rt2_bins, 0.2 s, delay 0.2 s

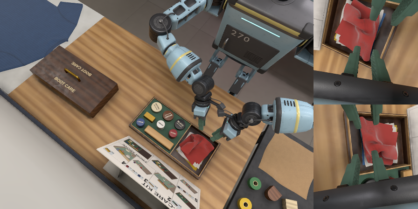R 535 24 114, 35 43 -83, 91 6 42, 23. L 548 97 111, 40 -25 -88, -91 -6 -40, 22. Base. Camera 924 -26 969, -37 -19 -91, -56 82 6

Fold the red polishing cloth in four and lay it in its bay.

0 128 128 128 128 128 128 202 128 128 128 128 128 128 198 128 128 128
